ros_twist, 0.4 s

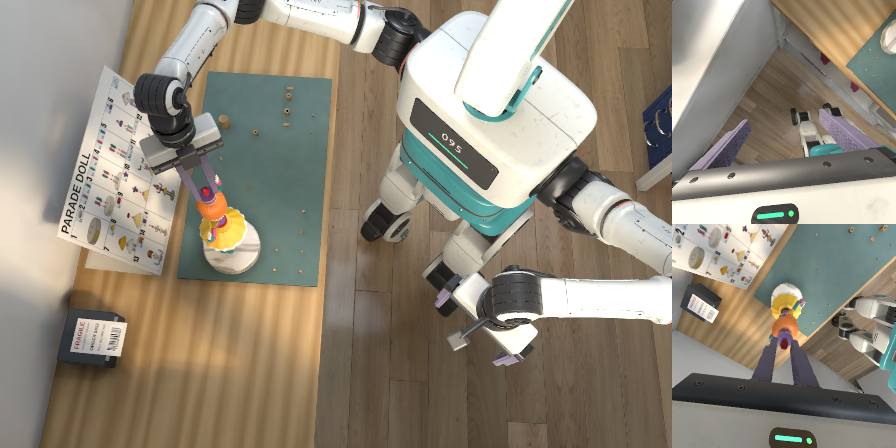R 528 -274 385, 6 22 -97, -96 28 0, 25. L 357 258 403, 0 0 -100, 0 -100 0, 128. Base. Camera 663 206 1436, -24 -23 -94, -73 69 2

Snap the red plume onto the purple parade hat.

right_twist: {linear: {x: -0.010, y: 0.001, z: 0.062}, angular: {x: 0.00, y: 0.00, z: 0.00}}
right_gripper: {position: 0.060}
left_twist: {linear: {x: 0.000, y: 0.000, z: 0.000}, angular: {x: 0.00, y: 0.00, z: 0.00}}
left_gripper: {position: 0.128}
cmd_vel: {linear: {x: 0.000, y: 0.000}, angular: {z: 0.000}}
